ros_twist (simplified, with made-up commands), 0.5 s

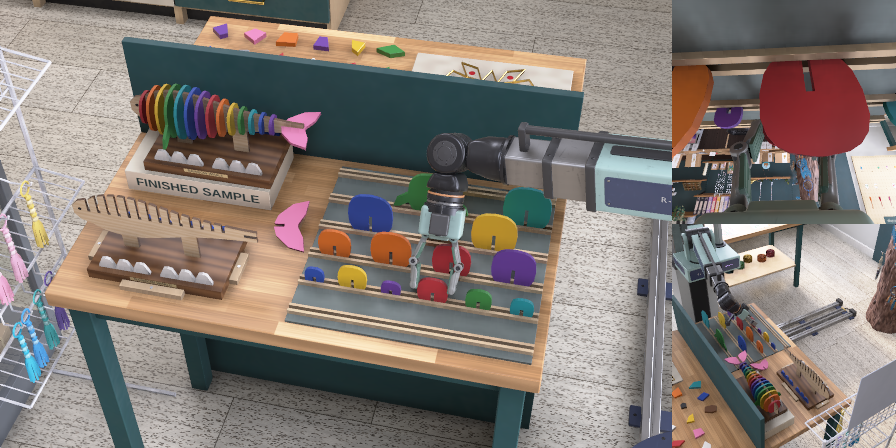R 595 45 47, 0 60 -80, -100 0 0, 52. Base. Camera 412 1236 1384, 20 -68 -70, -97 -25 -4

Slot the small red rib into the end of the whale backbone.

twist: {linear: {x: 0.048, y: 0.001, z: 0.109}, angular: {x: 0.00, y: 0.00, z: -0.23}}
gripper: {position: 0.043}
cmd_vel: {linear: {x: 0.000, y: 0.000}, angular: {z: 0.000}}
